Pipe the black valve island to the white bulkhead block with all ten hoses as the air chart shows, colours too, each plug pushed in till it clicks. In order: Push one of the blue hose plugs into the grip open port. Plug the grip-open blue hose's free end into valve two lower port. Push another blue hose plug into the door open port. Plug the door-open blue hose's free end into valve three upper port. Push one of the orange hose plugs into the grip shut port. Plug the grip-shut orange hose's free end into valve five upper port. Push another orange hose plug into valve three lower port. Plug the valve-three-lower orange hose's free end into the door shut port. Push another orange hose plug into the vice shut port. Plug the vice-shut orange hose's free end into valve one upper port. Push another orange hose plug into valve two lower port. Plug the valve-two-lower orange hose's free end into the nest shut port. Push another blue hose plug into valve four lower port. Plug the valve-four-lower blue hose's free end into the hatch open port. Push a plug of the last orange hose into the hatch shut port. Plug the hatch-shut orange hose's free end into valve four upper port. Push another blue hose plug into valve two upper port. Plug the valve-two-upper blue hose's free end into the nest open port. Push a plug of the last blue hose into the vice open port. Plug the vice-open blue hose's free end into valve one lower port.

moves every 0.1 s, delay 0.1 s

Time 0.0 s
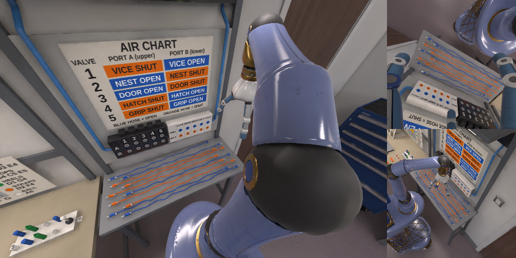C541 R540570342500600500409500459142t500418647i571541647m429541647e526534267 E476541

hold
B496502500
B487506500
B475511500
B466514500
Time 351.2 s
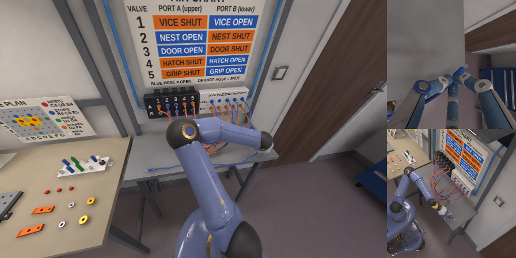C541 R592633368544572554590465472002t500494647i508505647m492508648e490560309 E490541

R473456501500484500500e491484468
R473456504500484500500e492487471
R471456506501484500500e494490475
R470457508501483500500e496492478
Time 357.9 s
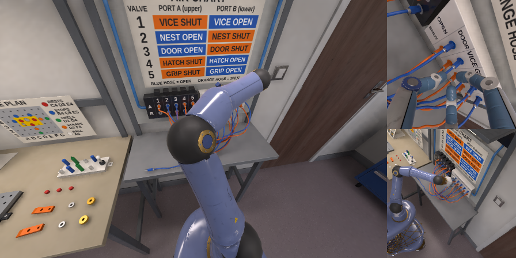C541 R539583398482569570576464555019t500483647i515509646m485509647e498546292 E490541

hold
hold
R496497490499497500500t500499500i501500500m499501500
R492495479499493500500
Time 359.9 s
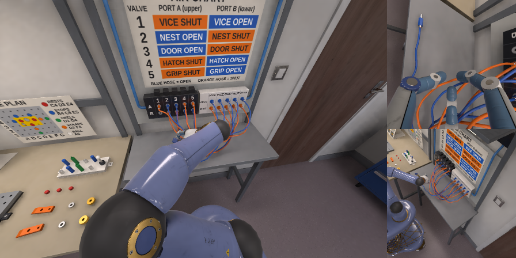C541 R479619352443571541520464591021t500481647i516509646m484510647e476554257 E490541

R460535482499488500500e494506495
R461535484499489500500e492507498
R466533486499490500500e491507502
R471530489500491500500e490508505
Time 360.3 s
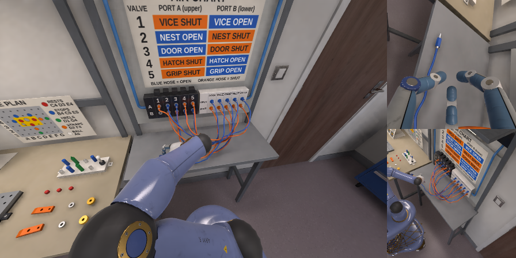C541 R463634344437572530505465594021t500481647i516509646m484510647e473558256 E490541

R479525494500493500500
R486520498500495500500
R493511500
hold
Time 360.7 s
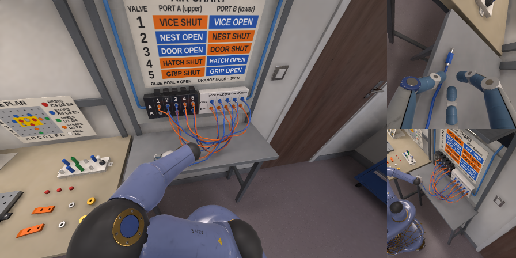C541 R455644341435572524496465594021t500481647i516509646m484510647e470560259 E490541

hold
hold
R496502502
R491505503500501500500
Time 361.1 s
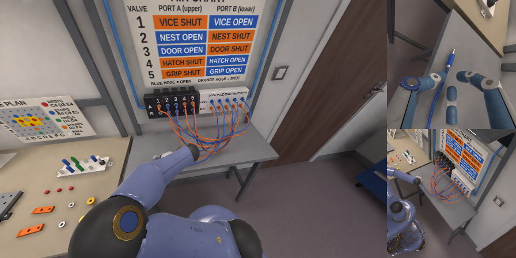C541 R453645342435572524496465594021t500481647i516509646m484510647e470561259 E490541

R488508504
R487510503500502500500
R491511503
R495511501
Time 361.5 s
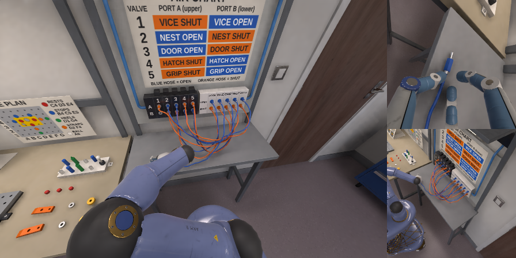C541 R449648343436572525498466594021t500481647i516509646m484510647e467564260 E490541

R498510501
R499508500
hold
Rt500497501m499499500
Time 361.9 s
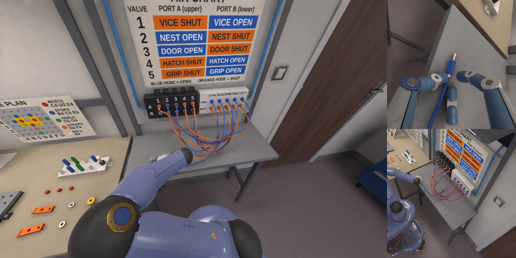C541 R448651343435572525498466594019t500485645i516509646m485511646e466565261 E490541

Rt500495502
hold
Rt500498502i498499500m500497501
Rt500501502i496498500m502497501
Ri496498500m503497500
Rt500502501i496498500m503496500
Rt500502501i496498500m503496500
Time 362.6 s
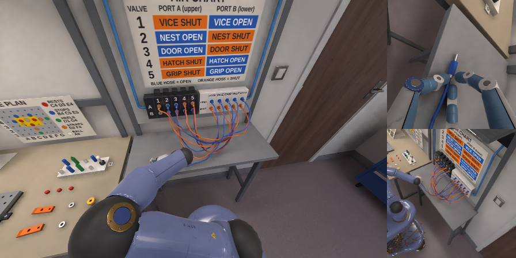C541 R448651343435572525498466594010t500488645i512507647m489508646e466565261 E490541

Rt500502501i496498500m503497500
Rt500503501i495498500m504496500
Rt500503501i495498500m504496500
Rt500504500i500500499m503497499
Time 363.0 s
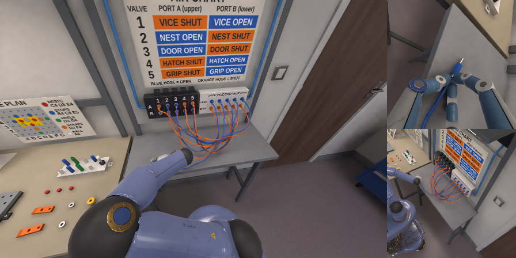C541 R448651343435572525498465594005t500491647i510505648m490507648e466565261 E490541

Ri500500499m501498499
Rt500507496i490494494m510493494
hold
Ri490494496m511491494
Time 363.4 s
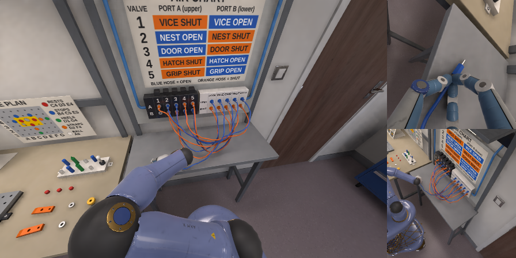C541 R448651343435572525498465594002t500493646i507504646m491507647e466565261 E490541

R500498500i492496497m509493495
R500493500
R502487499t500506497
R504483499
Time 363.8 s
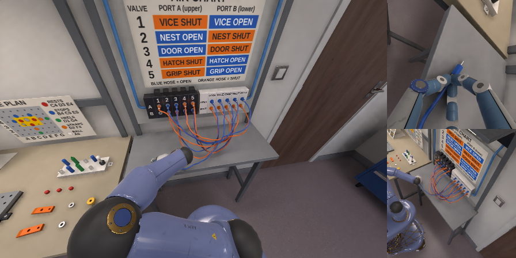C541 R449648343436572525498465594001t500492647i505503646m491506647e467563260 E490541

R503488499t500507497i493496496m510493495
Rt500508496i492495495m511492494
Rt500509495i491495494m512492492
R500500500t500510495i490494494m513491492
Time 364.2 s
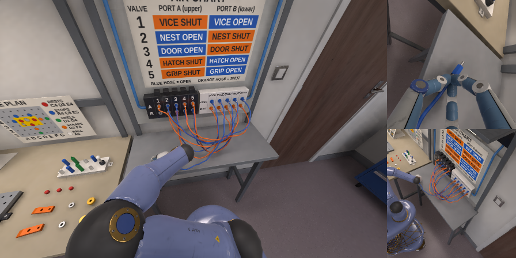C541 R449646343436572525498465594000t500492647i504502645m492506647e469562258 E490541

Ri503502501m514491491
Rt500510495
hold
hold
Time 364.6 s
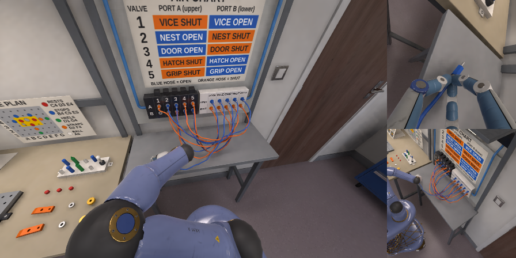C541 R449646343436572525498465594001t500492647i506505646m492506647e469562258 E490541

hold
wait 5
Re494507498
Re488515496
Re484520496
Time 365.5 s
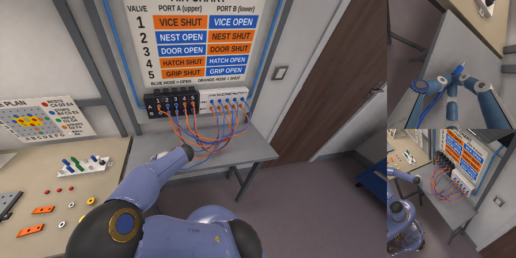C541 R449646343436572525498465594001t500492647i507505646m492506647e466565257 E490541

R500498500501501500500e488516494
R500494500502503498500e498505486
R501489501504506495500e503501476
R501482504507509493500
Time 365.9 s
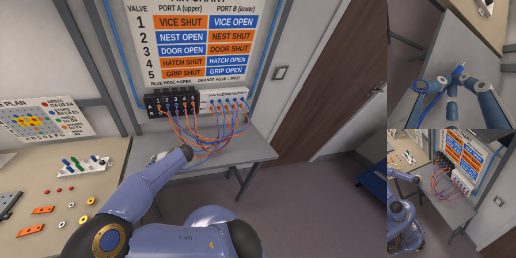C541 R450644343438573529500464593001t500492647i507505646m492506647e464568252 E490541

R500476508508511491500
R498471512510512490500
R497470515510513490500e495522470
R496470516511514490500
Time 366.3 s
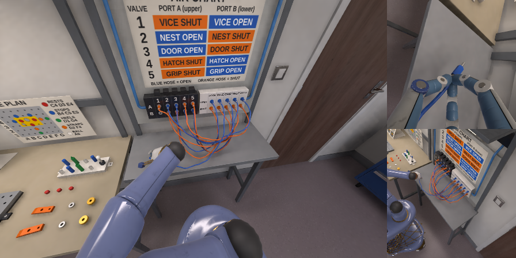C541 R450632348456576549510450586001t500493647i507505646m492506647e464574238 E490541

R495471518511514489500
R494472519511513489500
R494475520511513489500e489523496
R494477520511514490500e492516500
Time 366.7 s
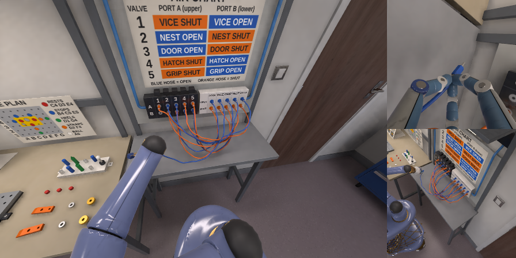C541 R448622355476573564516438577001t500493647i507505646m492506647e460584234 E490541

R494479521511514490500e492512505
R495481522511513489500e491513508
R495482522511513489500e489516513
R496483523511513490500e487518518
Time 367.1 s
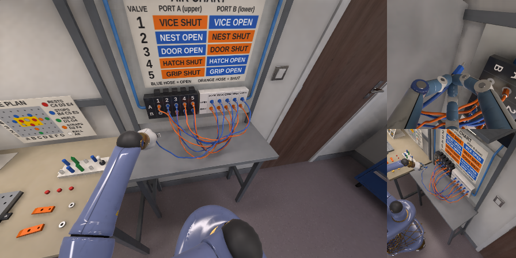C541 R447613365501564577519424562001t500493646i507505646m492507647e456589238 E490541

R497484525511513490500e487518521
R500486526511513490500e487518526
R502488525510513490500e489518527
R503492522509511491500e491516524
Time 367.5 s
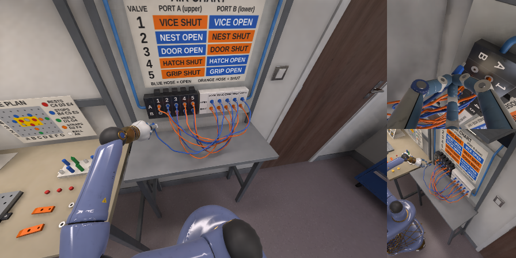C541 R447606375525549583517413546001t500493646i507505646m493507647e451596248 E490541

R504495518507509493500e494513519
R504498512505506495500e496509513
R504500508504504496500e498506507
R504500506e500500503
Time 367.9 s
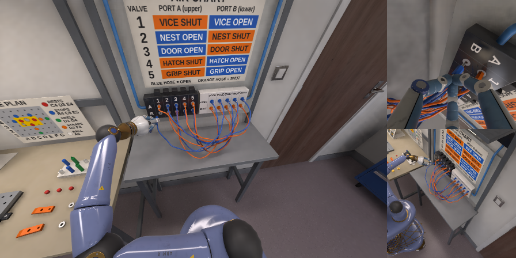C541 R449604382539539584513408537001t500493646i507505646m493507647e449600255 E490541

R504500505e501495503
R504500504e501493503
R502500503e501494502
hold
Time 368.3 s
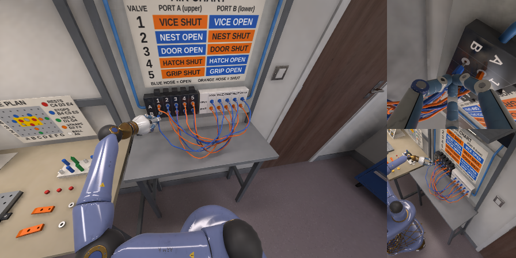C541 R450604384540537584513407535001t500493646i507505646m493507647e449598256 E490541

hold
R501500502
R501500505e501494504
R501500506e502492504
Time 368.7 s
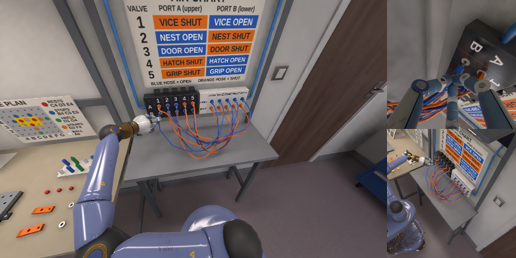C541 R450604385540537584513407535001t500493646i507505646m493507647e450597257 E490541

R502500504e502492503
R502500503e502493502
R503500503e502493502
R502500503e502493502
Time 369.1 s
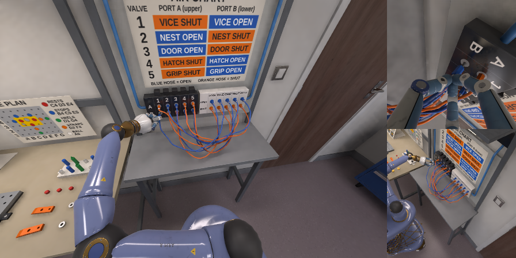C541 R451604387540537584513407535001t500493646i507505646m493507647e450594258 E490541

R502499503e502494502
R501499503e501496502
R500500503
R499500503
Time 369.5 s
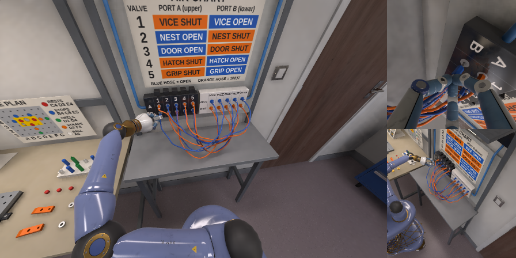C541 R452604388540537584513407535001t500493646i507505646m493507647e451592259 E490541

R499500502
hold
R500500501
hold
hold
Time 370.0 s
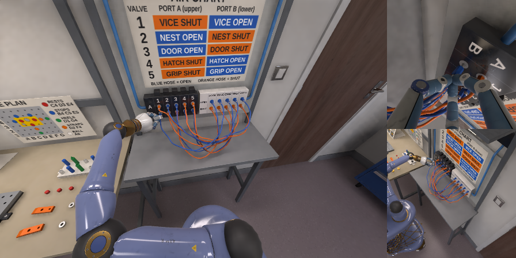C541 R451605389540537584513407535001t500493646i507505646m493507647e451592259 E490541

R500499505
R499499509
R498500512
R498500513
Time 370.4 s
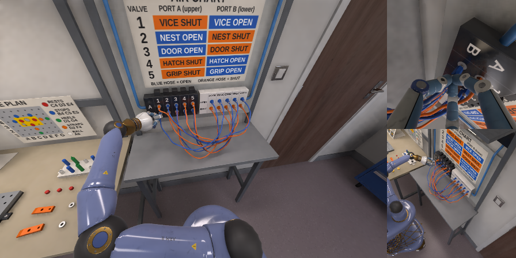C541 R451604391540537584513407535001t500493646i507505646m493507647e450592262 E490541

R498500514
R498501516i501498501
R498501513m513491492
R499501510i504500503
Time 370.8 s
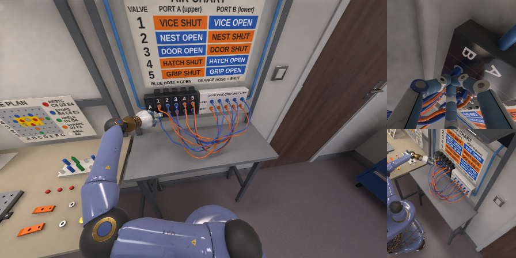C541 R450604394541537583513407535000t500492647i504502645m491503647e450593267 E490541

R500502505i506501504
R501503500i508503505
R502503497i510504505
R502502495i511505505
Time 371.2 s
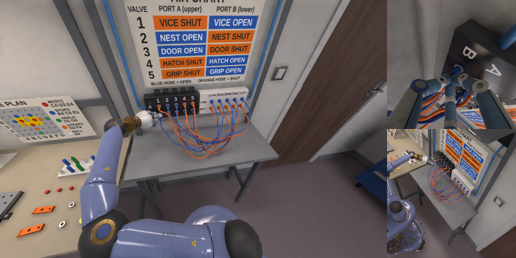C541 R450604392540537584513407535001t500493647i507504648m491504647e450592263 E490541

Ri511504504
Ri509503502
Ri507502501
Ri505501500
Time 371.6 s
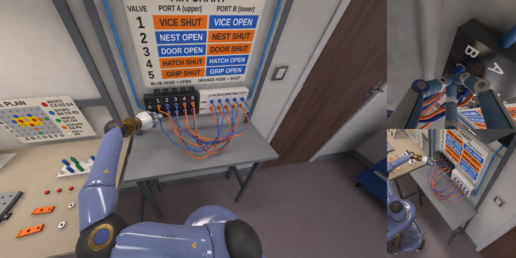C541 R451604392540537584513407535004t500493646i513506649m492505647e451592262 E490541

Rt500496500i496499498m499501500
Rt500489500i500502498m493504500
R500500500t500486500i502503499m492505499
R500499500t500487500m492504499
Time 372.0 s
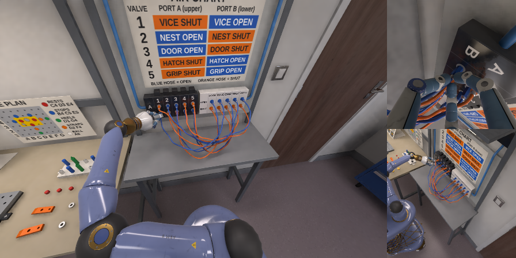C541 R451605392540537584513407535014t500484646i513508647m487508647e451592262 E490541

R499499499t500497500m497502500
R498497494t500502500
R495495488m501499500
R488489474m501499500
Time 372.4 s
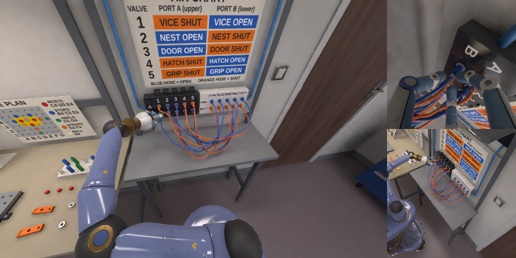C541 R449603389540537584513407535020t500481646i515509647m484509646e451592260 E490541

R482483461
R482482459
R486485468
R492492482
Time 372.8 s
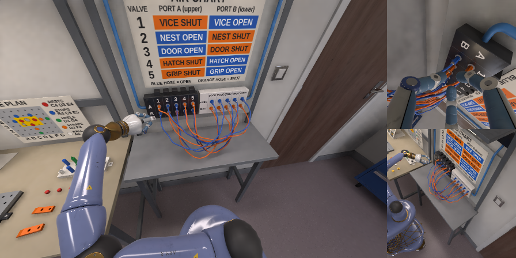C541 R443597374539537584513407535020t500482646i515509647m484509646e452591250 E490541

hold
hold
hold
R500498497500502503500t500497500i503501499m497502500
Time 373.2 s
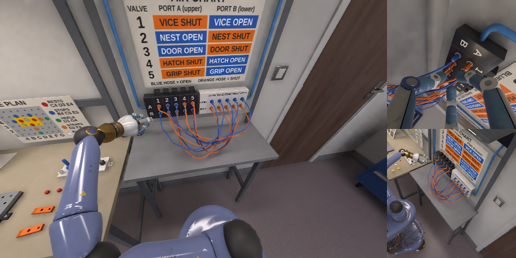C541 R442596372540537584513407535020t500482646i515509647m484509646e453591249 E490541

R500497494500504507500t500492500i508504499m493504500
R502495492501505510500t500487500i512507500m488507500
R504492490501506513500t500484500i515509500m485509500
R506490488501507515500t500485500i514508500m486508500
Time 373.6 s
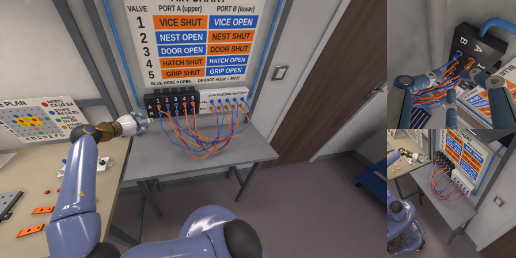C541 R443594369540542582527410533045t500469646i526515647m474515646e453589248 E490541

R508489488501508515500t500490500
R509488489502508515500m495503500
R510488489501508516500
R511488489501508516500
